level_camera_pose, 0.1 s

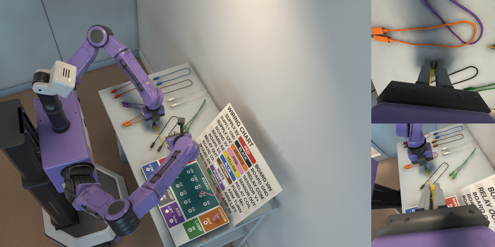R 31 1274 742, -23 71 67, 95 0 32, 10. L -63 1434 901, -1 100 0, 92 1 39, 18. Base. Camera 1454, 5 84 53, 100 -6 0
R508819436477571567595500532010 L484859475499600500592501539018 B500500500

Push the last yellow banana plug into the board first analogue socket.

R508819436477571567595500532000 L484859475500600500592500539000
